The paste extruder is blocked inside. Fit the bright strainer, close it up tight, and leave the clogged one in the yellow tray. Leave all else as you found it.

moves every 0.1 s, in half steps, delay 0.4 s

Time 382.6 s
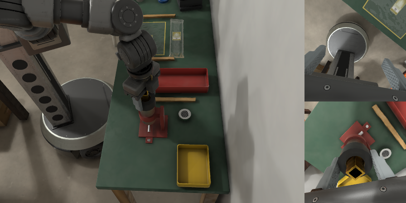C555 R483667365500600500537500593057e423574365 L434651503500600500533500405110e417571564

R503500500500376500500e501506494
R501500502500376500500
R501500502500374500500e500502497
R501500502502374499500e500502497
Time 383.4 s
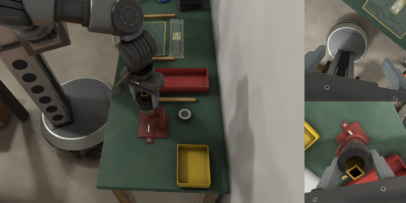C555 R484666365500600500404500527057e423574365 L434651503500600500533500405110e417571564

hold
hold
R501500502500502500511
R501500502500510500500
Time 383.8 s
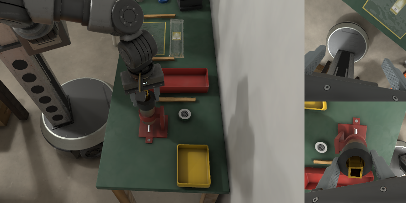C555 R484666365500600500404500474057e423573366 L434651503500600500533500405110e417570564

R501500502500548500500
R498500501500588500500
R498500501500614500500
R500500500500620500500
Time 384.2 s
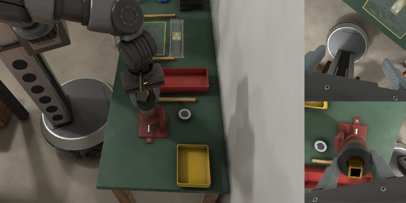C555 R484666365500600500404500473057e423573366 L434651503500600500533500405110e417570564

R500500500500620500500
R500498500500620500500
R500500500500620500500
R500500500498620501500
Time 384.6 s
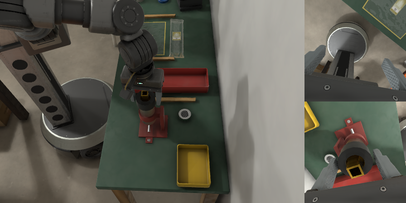C555 R484666365500600500408500540068e423576363 L434651503500600500533500405110e417570564

R500500500498620501500
R500500500500620500500
R498500501500618500500e499506496
R498500501500620500500
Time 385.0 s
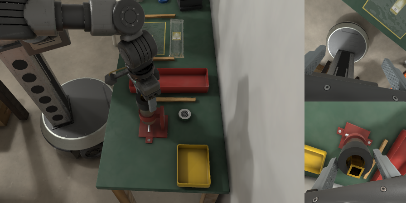C555 R484666365500600500466500594068e423580359 L434651503500600500533500405110e417570564

R498498501498622501500e502502499
R501498502500622500500e500498503
R500500500500620500500
R500500500500620500500e501496504
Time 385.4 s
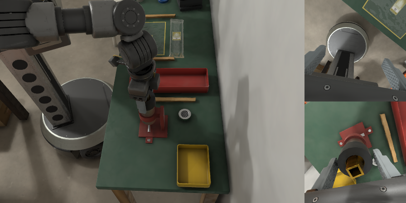C555 R484666365500600500544500590068e423582358 L434651502500600500533500405110e417571564

R498500501500620500500e501494504
R500500500498622501500
R498500501500622500500e502502499
R500500500500612500477e501498502
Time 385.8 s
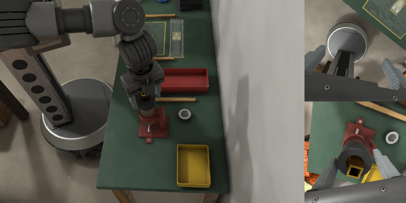C555 R484666365500600500596500529068e423583357 L434651503500600500533500405110e417571564

R499500498500576500500
R500498500500526500500
R501498502500462500500
R501498502500412500500
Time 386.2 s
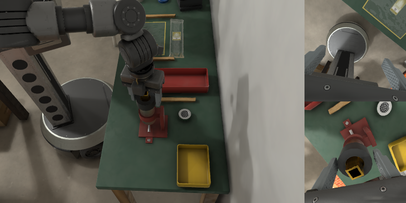C555 R484666365500600500591500459068e423582358 L434651503500600500533500405110e417571564

R501498502500382500500
R501498502500376500500
R501498502500374500500
R501498502500376500500
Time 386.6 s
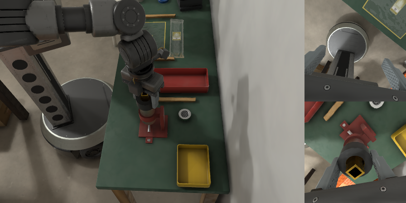C555 R484666365500600500593500463058e423581359 L434651503500600500533500405110e417571564

R500498500500378500500e500476523
R500498500500376500500
R500498500500376500500e500492510
R501498502501376502500
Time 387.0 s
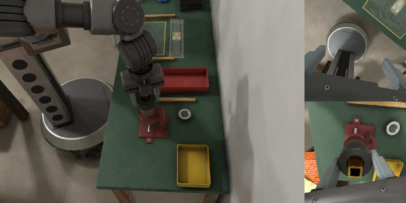C555 R484666365500600500590500544058e423577362 L434651503500600500533500405110e417571564

R501498502501376502500e502502499
R501498502500376500500e500502497
R501498502500378500500
R500498500500378500500e500502497
